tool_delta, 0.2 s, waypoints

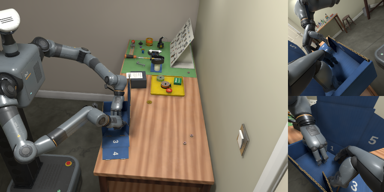R -146 1039 1083, -18 89 41, 95 4 31, 55, tips 19 12 123, 27 84 125, 6 83 125, -13 40 67. L -145 1074 1195, 2 100 -2, 10 1 100, 63, tips 17 -7 124, 27 -86 125, 6 -86 125, -13 -41 66. Base. Camera 1893, 2 61 80, 100 -3 0

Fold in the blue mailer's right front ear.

R492512498483505508503t499498501i500499500m500500500r500500499 L504502516504502499485t504495501i500500500r500500500 B500500500
